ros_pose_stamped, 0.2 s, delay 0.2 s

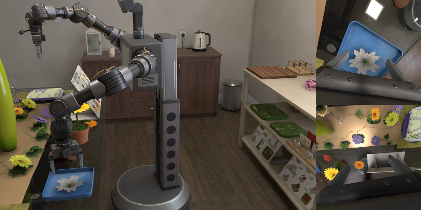R 621 -159 434, 0 0 -100, 0 -100 0, 110. L 519 567 69, 1 0 -100, -99 -15 -1, 108. Base. Camera 460 1817 833, -26 -89 -37, -96 28 -1
right_pose: {position: {x: 0.6213, y: -0.1595, z: 0.4344}, orientation: {x: 1.000, y: 0.000, z: -0.001, w: 0.000}}
right_gripper: {position: 0.1100}
left_pose: {position: {x: 0.5190, y: 0.5674, z: 0.0689}, orientation: {x: -0.759, y: 0.651, z: -0.002, w: 0.002}}
left_gripper: {position: 0.1085}
base: {forward: 0.0000, left: 0.0000, turn_left: 0.000}

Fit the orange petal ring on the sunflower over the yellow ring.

right_pose: {position: {x: 0.6214, y: -0.1601, z: 0.4343}, orientation: {x: 1.000, y: 0.000, z: -0.001, w: 0.000}}
left_pose: {position: {x: 0.5026, y: 0.4929, z: 0.1324}, orientation: {x: -0.740, y: 0.672, z: -0.004, w: 0.000}}
